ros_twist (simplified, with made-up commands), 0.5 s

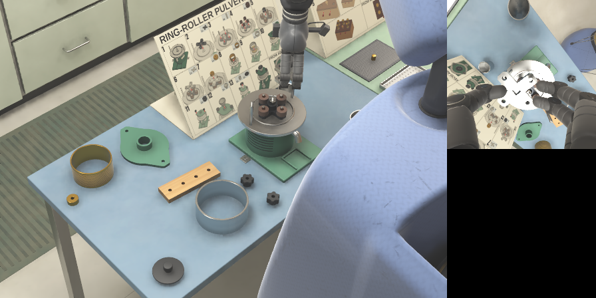R 713 -365 222, 0 -1 -100, -78 62 -1, 49, tips 0 -38 162, 15 35 161, -15 31 160. Base. Camera -312 582 1360, 57 -41 -71, -58 -82 1

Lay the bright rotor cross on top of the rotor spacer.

twist: {linear: {x: -0.001, y: 0.085, z: -0.066}, angular: {x: 0.00, y: 0.01, z: 0.02}}
gripper: {position: 0.034}
thumb: {thumb_x: 0.000, thumb_y: -0.001, thumb_z: 0.002}
index: {index_x: 0.000, index_y: 0.000, index_z: 0.000}
middle: {middle_x: 0.000, middle_y: 0.000, middle_z: 0.000}
cmd_vel: {linear: {x: 0.000, y: 0.000}, angular: {z: 0.000}}
